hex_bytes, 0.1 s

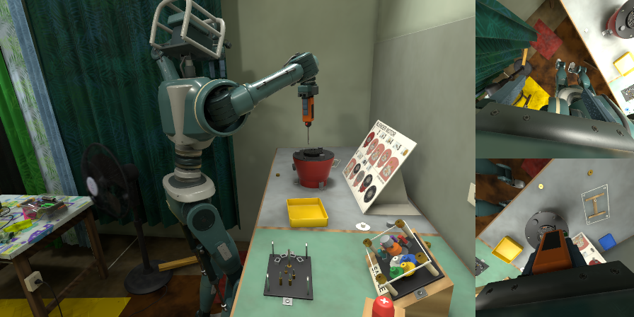R 305 211 1279, 1 100 -1, 60 0 80, 42. L -99 18 1406, 0 100 0, 46 0 -89, 110. Base. Camera 541, -2 30 95, 100 8 0

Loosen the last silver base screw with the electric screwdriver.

6F17E2806800800800B5C800800800800800800000800800800
